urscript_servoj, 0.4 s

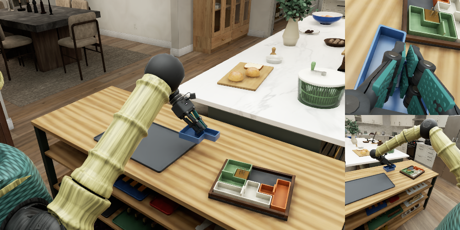R joints 127 8 31 80 108 93 138, 852 -232 143, -5 -76 -65, -100 7 0, 6. Torso joints 506. Camera -224 -735 846, 76 45 -47, 50 -86 -2
servoj([2.2210, 0.1463, 0.5426, 1.4028, 1.8899, 1.6244, 2.4103])
rq_move(242)
set_torso([0.506])

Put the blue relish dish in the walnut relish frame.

servoj([2.2888, 0.2748, 0.4717, 1.5292, 1.7879, 1.5344, 2.3660])
rq_move(255)
